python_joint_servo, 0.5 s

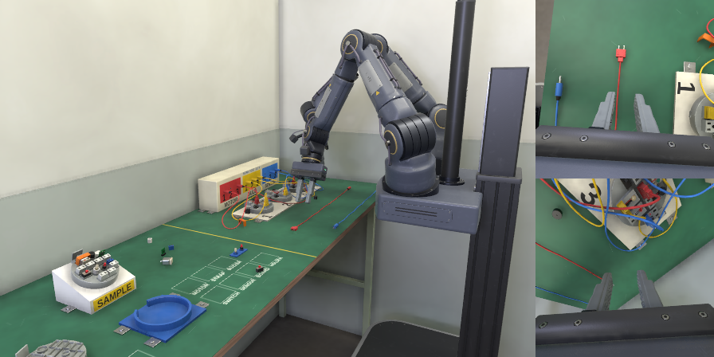R joints -40 52 -30 95 -25 54 -18, 479 -154 135, 2 -43 -90, 80 -53 27, 34. L joints -47 56 -36 114 -25 36 132, 392 180 75, 0 46 -89, 100 0 0, 26. Torso joints 536. Base. Camera -172 1400 483, 48 -84 -24, -87 -49 -1
right.servo_j([-0.707, 0.908, -0.530, 1.664, -0.437, 0.941, -0.314])
right.gripper.move(0.034)
left.servo_j([-0.815, 0.977, -0.634, 1.993, -0.432, 0.636, 2.307])
left.gripper.move(0.026)
torso.move(0.536)
base.move(0.000, 0.000, 0.000)

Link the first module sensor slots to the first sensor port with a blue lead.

right.servo_j([-0.787, 0.965, -0.615, 1.953, -0.727, 0.917, -0.516])
